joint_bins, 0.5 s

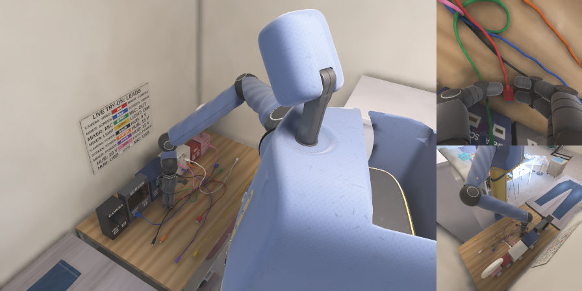R joints 56 65 -93 100 -57 -20 15, 586 -494 7, 3 0 -100, -24 97 -1, 20, tips 0 -23 159, 15 17 160, -15 22 160. Torso joints 913. Base. Camera 96 514 1234, 19 -76 -61, -96 -28 4

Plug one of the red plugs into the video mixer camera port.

130 126 126 125 128 130 98 49 128 127 128 128 128 128 128 128 128 128 128 128 128
